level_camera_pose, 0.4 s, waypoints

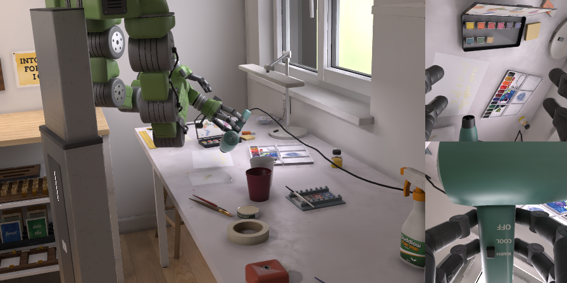R 70 496 1926, 82 56 -15, -18 50 84, 29, tips 18 -22 146, 18 23 146, -18 23 146, -18 -22 146. L -91 441 2215, 51 86 -2, 79 -45 42, 109, tips 19 63 147, 18 -62 147, -18 -63 146, -18 63 147. Base. Camera 649, -1 27 96, 100 5 0
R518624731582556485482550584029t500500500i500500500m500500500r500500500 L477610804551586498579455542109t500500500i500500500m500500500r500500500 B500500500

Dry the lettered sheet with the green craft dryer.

R517624732582556485481550584014t501531485i501453471m501453470r501545471
